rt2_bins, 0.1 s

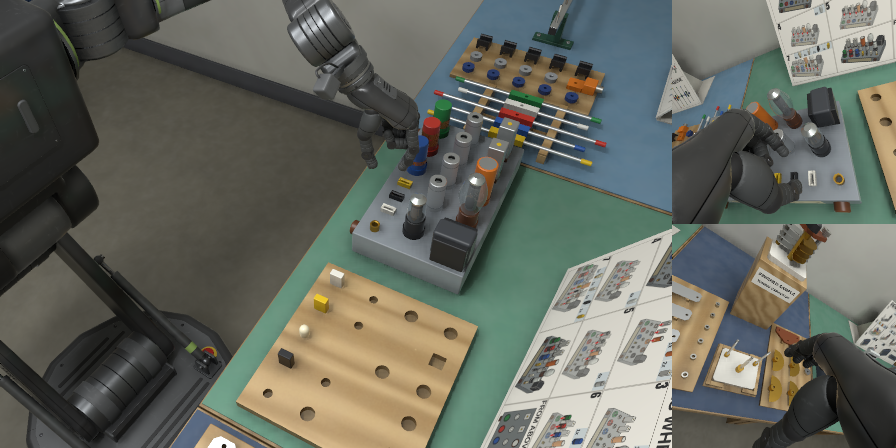R 443 -352 248, 0 0 -100, 98 -19 0, 96, tips 15 -12 123, 21 106 124, 4 106 125, -13 107 122, -28 104 102. L 474 346 150, 7 -14 -99, -89 -45 0, 18, tips 15 -24 124, 15 -70 126, 6 -43 74, -10 -40 66, -22 -39 59. Base. Camera 773 -259 807, -35 54 -77, 84 54 -1

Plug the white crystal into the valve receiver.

0 128 128 128 128 128 128 0 128 128 128 128 128 128 128 128 128 128 128 128 128 128 128 128 115 126 123 126 118 207 128 128 128 128 128 128 128 128 128 128 128 128 128 128 128 128 128 128
